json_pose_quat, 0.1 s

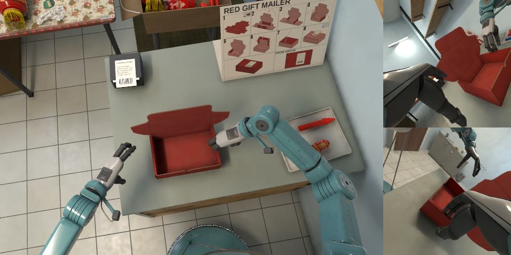R 482 -111 885, 1 2 -100, 2 100 2, 41, tips 15 19 125, 21 76 126, 4 75 125. L 465 222 938, 28 -32 -91, -81 42 -40, 96, tips 15 12 123, 22 -106 124, 4 -106 125. Base. Camera 235 53 1952, 30 -6 -95, -18 -98 0
{"right": {"position": [0.482, -0.111, 0.885], "rotation": [0.007, 0.008, 1.000, 0.008], "gripper": 0.041, "thumb": [0.015, 0.019, 0.125], "index": [0.021, 0.076, 0.126], "middle": [0.004, 0.075, 0.125]}, "left": {"position": [0.465, 0.222, 0.938], "rotation": [0.042, -0.495, 0.841, -0.214], "gripper": 0.096, "thumb": [0.015, 0.012, 0.123], "index": [0.022, -0.106, 0.124], "middle": [0.004, -0.106, 0.125]}, "base": [0.000, 0.000, 0.000]}

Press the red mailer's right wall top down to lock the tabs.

{"right": {"position": [0.479, -0.117, 0.889], "rotation": [0.002, 0.004, 1.000, 0.000], "gripper": 0.053, "thumb": [0.015, 0.014, 0.125], "index": [0.021, 0.081, 0.125], "middle": [0.003, 0.086, 0.128]}, "left": {"position": [0.466, 0.222, 0.937], "index": [0.022, -0.107, 0.124], "middle": [0.005, -0.106, 0.126]}}
